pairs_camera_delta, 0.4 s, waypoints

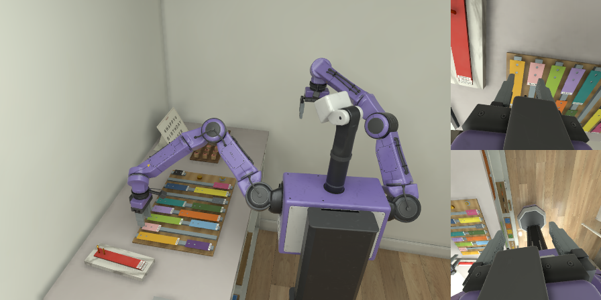R 377 -148 1601, -1 84 54, 100 6 -7, 94. L -331 279 1523, -2 84 54, 26 -51 82, 47. Base. Camera 1998, 1 -84 -54

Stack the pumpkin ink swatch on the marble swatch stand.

R: position x=+0 y=+0 z=+0 | L: position x=+134 y=-39 z=+104 rotation rx=+0.3 ry=-2.0 rz=-2.1 | base forward=+0 left=+0 turn_left=+0.0
